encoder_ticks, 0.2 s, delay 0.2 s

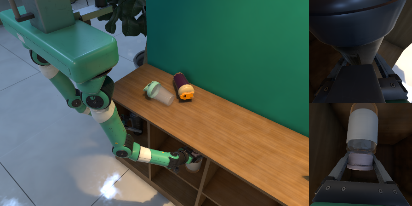R joints 48 5 67 -117 42 98, 388 -416 524, 85 -6 -52, 7 100 1, 67. L joints -19 6 37 -57 21 43, 353 4 435, 65 -54 -54, -64 -77 0, 73. Torso joints 60. Base. Camera -308 -756 1552, 54 51 -67, 69 -73 0
2597,2102,2810,720,2524,3160,67,1837,2121,2472,1403,2290,2540,73,60,0,0,2048

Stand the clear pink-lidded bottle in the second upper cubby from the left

2597,2101,2811,719,2524,3160,80,1837,2125,2462,1418,2294,2523,80,59,0,0,2048
